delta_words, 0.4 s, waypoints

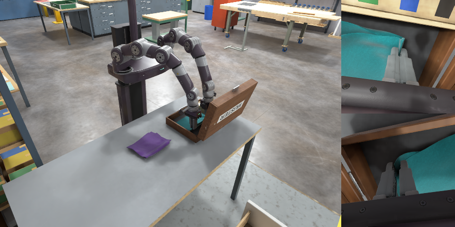R 156 844 1087, 9 99 -9, -68 13 72, 12. L 260 846 1194, 8 99 -8, 68 -11 -72, 3. Base. Camera 893, 1 57 82, 100 -1 0

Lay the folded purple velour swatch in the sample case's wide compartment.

R right 19 down 1 near 20 tipaway 1 tipleft 1 open 25 L right 19 down 2 near 20 tipaway 1 tipleft 1 open 33 B500499500
